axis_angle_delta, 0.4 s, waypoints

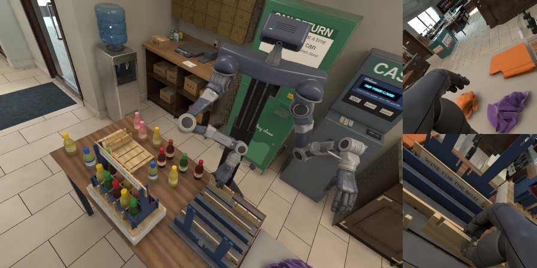R 396 -23 113, 0 0 -100, 95 -33 0, 1, tips 15 37 124, 24 53 124, 6 52 125, -10 42 57, -22 41 51. L 424 411 347, 24 1 -97, -97 -4 -24, 96, tips 15 12 123, 21 -106 124, 4 -106 125, -13 -107 122, -28 -104 102. Base. Camera 1028 -67 1013, -72 -14 -67, -33 93 15

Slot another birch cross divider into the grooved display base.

right position: 0.0 -0.1 7.2; rotation: 0.00 -0.03 -1.00 0.6; gripper: 0.0; thumb: 0.1 1.1 -0.4; index: -0.1 -0.5 -0.2; middle: 0.0 -0.6 -0.3; ring: 0.0 0.0 0.0; little: 0.0 0.1 0.0
left position: 0.0 0.0 0.0; rotation: 1.00 -0.05 0.01 0.1
base: 0.0 0.0 0.0
